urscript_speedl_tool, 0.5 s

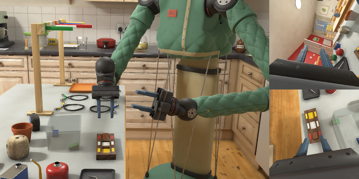R -107 424 1188, 5 84 -54, -100 0 -10, 40. L 17 315 1053, -91 -27 -32, -26 96 -6, 42. Camera 529, 1 26 97, 100 -2 0

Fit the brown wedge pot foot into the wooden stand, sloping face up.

speedl(in_tool([0.013, 0.000, -0.036, 0.00, 0.00, 0.00]), a=5) # right
rq_move(163) # right
speedl(in_tool([0.000, 0.000, 0.000, 0.00, 0.00, 0.00]), a=5) # left
rq_move(157) # left
